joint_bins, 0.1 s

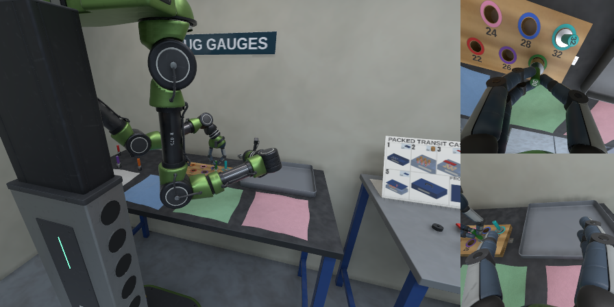R joints 57 -9 116 78 -107 27, 457 -400 180, 93 7 -37, 8 -100 0, 126, tips 0 -75 146, 12 74 147, -12 74 147. L joints -37 30 74 26 -77 137, 537 -176 90, -3 4 -100, 17 -98 -5, 3, tips 0 11 145, 12 -11 146, -12 -7 146. Torso joints 696. Base. Camera -465 -545 577, 89 26 -38, 28 -96 1

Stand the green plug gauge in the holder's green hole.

128 128 128 128 128 128 255 128 128 128 128 128 128 128 128 128 128 128 127 128 129 128 0 128 128 128 128 128 128 128 128 128 128 128 128 128
